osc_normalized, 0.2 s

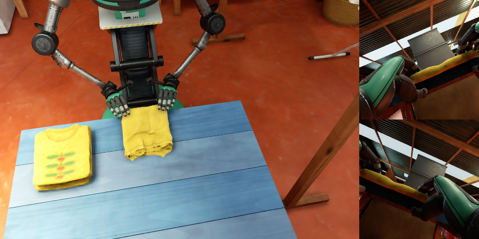R 450 -72 -1, 90 33 -30, 32 -2 95, 37, tips 16 22 124, 21 73 126, 4 75 125, -12 73 122, -28 75 109. L 449 71 1, 90 -33 -30, -32 0 -95, 39, tips 15 -20 124, 21 -74 125, 4 -74 125, -13 -74 122, -27 -77 110. Base. Camera 1269 -7 988, -60 12 -79, 18 98 1

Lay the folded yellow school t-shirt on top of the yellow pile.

[0.000, 0.000, 0.000, 0.000, 0.000, 0.000, 0.15, 0.000, 0.000, 0.000, 0.000, 0.000, 0.000, 0.000, 0.000, 0.000, 0.000, 0.000, 0.000, 0.000, 0.000, 0.000, 0.000, 0.000, 0.000, 0.000, 0.000, 0.000, 0.16, 0.000, 0.000, 0.000, 0.000, 0.000, 0.000, 0.000, 0.000, 0.000, 0.000, 0.000, 0.000, 0.000, 0.000, 0.000, 0.000, 0.000, 0.000]
